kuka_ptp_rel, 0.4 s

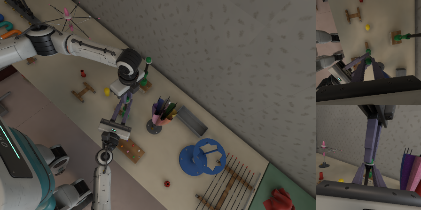R joints 11 27 -51 110 -52 -20 76, 511 17 201, 82 57 0, 57 -82 0, 27. L joints 81 8 -72 74 77 -103 161, 508 14 238, 0 0 -100, 99 15 0, 25. Torso joints 389. Base. Camera 302 -236 935, 39 19 -90, 75 -63 19

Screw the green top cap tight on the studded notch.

R: GRIP(20.6)
L: PTP_REL {A1 0.34, A2 0.20, A3 -0.68, A4 0.05, A5 0.64, A6 0.46, A7 -20.76}
L: GRIP(18.7)
